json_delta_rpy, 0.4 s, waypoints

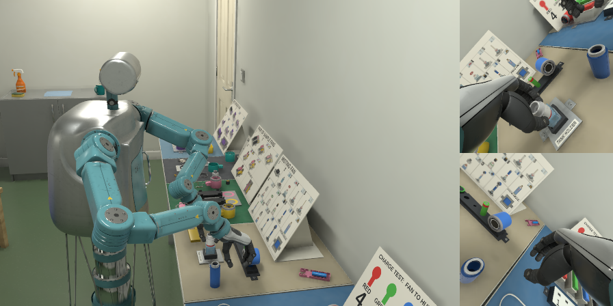R 482 -301 133, 0 0 -100, 97 26 0, 28, tips 16 25 124, 24 68 125, 6 68 125. L 390 -69 81, 0 0 -100, -100 -3 0, 27, tips 16 -24 124, 24 -67 125, 6 -67 125. Base. Camera 440 -1494 920, 1 94 -34, 100 0 2

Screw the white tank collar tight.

{"right": {"position": {"x": 0.3, "y": 0.0, "z": 0.0}, "grip": 0.30, "thumb": {"thumb_x": 0.0, "thumb_y": -0.6, "thumb_z": 0.0}, "index": {"index_x": 0.0, "index_y": 0.3, "index_z": -0.1}, "middle": {"middle_x": 0.0, "middle_y": -0.1, "middle_z": 0.0}}, "left": {"position": {"x": 0.2, "y": -0.3, "z": -0.4}, "rotation": {"roll": -0.2, "pitch": -0.1, "yaw": -47.8}, "grip": 0.10, "thumb": {"thumb_x": 4.0, "thumb_y": -42.0, "thumb_z": -19.0}, "index": {"index_x": -3.3, "index_y": 23.4, "index_z": -8.0}, "middle": {"middle_x": -1.5, "middle_y": 19.2, "middle_z": -8.4}}}
